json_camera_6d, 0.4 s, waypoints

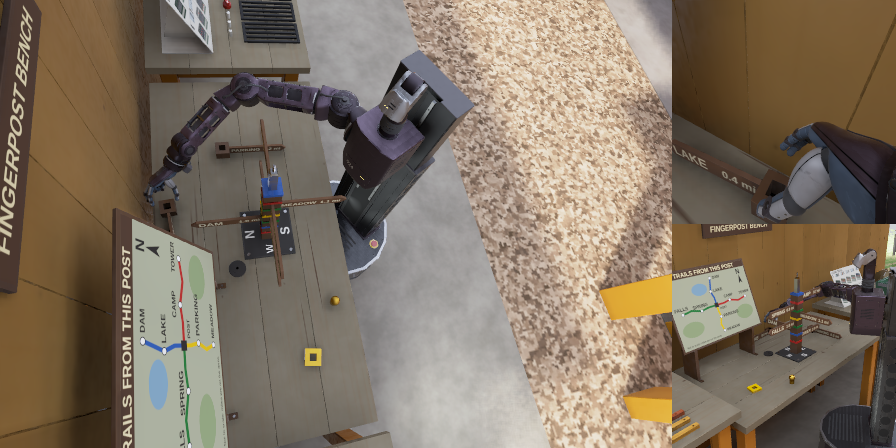R -570 -80 1245, -4 82 57, -91 21 -36, 63, tips 12 2 104, 20 77 106, 6 78 106, -9 34 56, -18 32 50. Base. Camera 1303, 20 -36 -91
{"arm": {"position": [-0.570, -0.080, 1.245], "rotation": [0.414, 0.535, -0.736, -0.909, 0.210, -0.359], "gripper": 0.063, "thumb": [0.012, 0.002, 0.104], "index": [0.020, 0.077, 0.106], "middle": [0.006, 0.078, 0.106], "ring": [-0.009, 0.034, 0.056], "little": [-0.018, 0.032, 0.050]}, "base": [0.000, 0.000, 0.000]}

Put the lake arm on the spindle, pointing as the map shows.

{"arm": {"position": [-0.575, -0.078, 1.255], "rotation": [0.359, 0.541, -0.760, -0.933, 0.206, -0.294], "gripper": 0.063, "thumb": [0.013, 0.002, 0.105], "index": [0.020, 0.077, 0.105], "middle": [0.006, 0.078, 0.105], "ring": [-0.009, 0.034, 0.056], "little": [-0.018, 0.033, 0.049]}, "base": [0.000, 0.000, 0.000]}
